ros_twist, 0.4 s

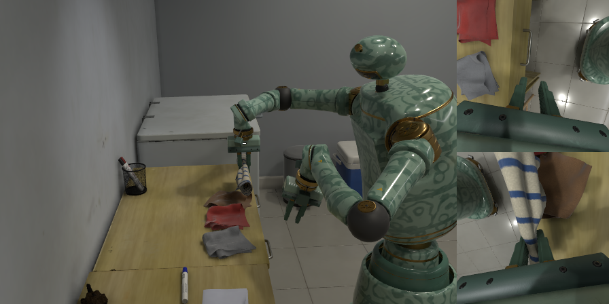R 549 -175 849, -1 -2 -100, 100 -1 -1, 16. L 427 153 821, 27 -21 -94, -95 10 -29, 23. Base. Camera 632 1461 1482, -2 -94 -33, -100 3 -3

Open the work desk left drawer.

right_twist: {linear: {x: 0.000, y: 0.000, z: 0.000}, angular: {x: 0.00, y: 0.00, z: 0.00}}
right_gripper: {position: 0.011}
left_twist: {linear: {x: 0.019, y: -0.010, z: -0.073}, angular: {x: -0.29, y: -0.46, z: -0.20}}
left_gripper: {position: 0.026}
cmd_vel: {linear: {x: 0.000, y: 0.000}, angular: {z: 0.000}}
